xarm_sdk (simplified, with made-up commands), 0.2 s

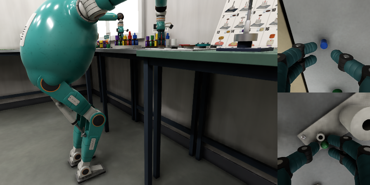R 525 -244 882, 0 0 -100, -53 -85 0, 12, tips 0 -15 146, 12 14 147, -12 14 147. L 575 365 909, 0 0 -100, -17 -99 0, 21, tips 0 20 145, 12 -18 147, -12 -19 147. Base. Camera -270 -1100 883, 56 78 -28, 81 -58 -2
right.set_servo_cartesian([525.2, -243.6, 881.7, 180.0, 0.1, -32.0])
right.set_gripper_position(83)
right.move_thumb(0.0, -15.3, 145.6)
right.move_index(11.5, 13.9, 146.9)
right.move_middle(-11.5, 14.3, 146.7)
left.set_servo_cartesian([575.3, 365.0, 908.7, 179.8, 0.1, -9.6])
left.set_gripper_position(142)
left.move_thumb(0.0, 19.8, 145.1)
left.move_index(11.5, -18.3, 146.6)
left.move_middle(-11.5, -18.6, 146.6)
base.move(0.0, 0.0, 0.0)

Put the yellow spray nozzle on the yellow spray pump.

right.set_servo_cartesian([525.1, -244.1, 880.1, 180.0, 0.1, -32.1])
right.set_gripper_position(27)
right.move_thumb(0.0, -10.3, 145.6)
right.move_index(11.5, 7.9, 146.9)
right.move_middle(-11.5, 9.3, 146.7)
left.set_servo_cartesian([575.4, 364.9, 908.6, 179.8, 0.1, -9.6])
left.set_gripper_position(144)
left.move_thumb(0.0, 20.6, 144.6)
left.move_index(11.5, -18.1, 146.6)
left.move_middle(-11.5, -18.4, 146.7)
